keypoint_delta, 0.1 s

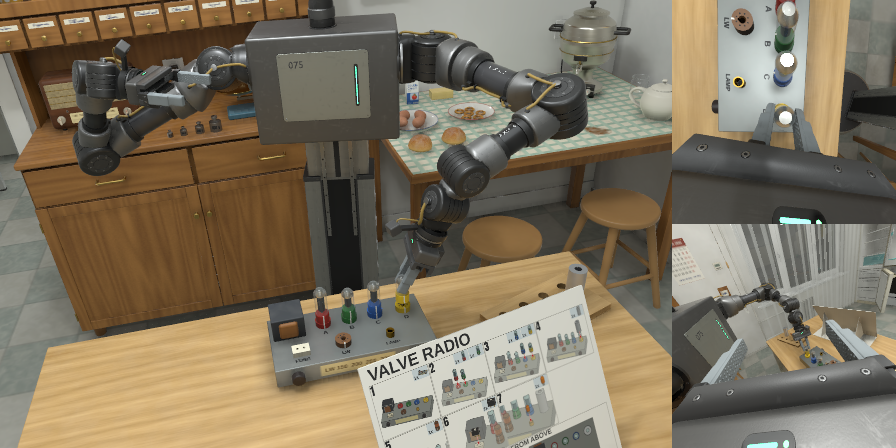R -326 389 1185, 96 7 -27, -27 2 -96, 110. L 87 791 1015, -42 91 -1, -3 0 100, 25. Base. Camera 912, -4 53 85, 100 7 0

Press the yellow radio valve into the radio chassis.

R501500500 L500507500501499490500499510 B500500500
